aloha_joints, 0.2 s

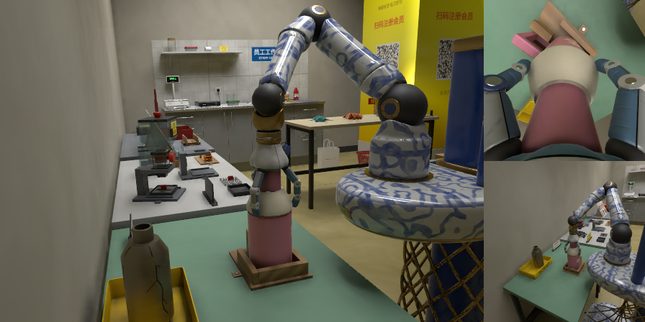R joints 65 46 72 133 -63 51 -53, 389 -36 182, 0 -1 -100, -23 97 -1, 106, tips 0 -63 147, 53 28 147, -53 29 147. Torso joints 581. Base. Camera 630 756 475, -21 -95 -22, -97 22 -4
[1.141, 0.805, 1.254, 2.317, -1.100, 0.885, -0.927, 0.75, 0.000, -0.063, 0.147, 0.053, 0.028, 0.147, -0.053, 0.029, 0.147, 0.581, 0.000, 0.000, 0.000]

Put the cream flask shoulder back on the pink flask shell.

[1.105, 0.736, 1.184, 2.317, -1.033, 0.811, -0.521, 0.64, 0.000, -0.046, 0.147, 0.034, 0.015, 0.146, -0.034, 0.014, 0.146, 0.582, 0.000, 0.000, 0.000]
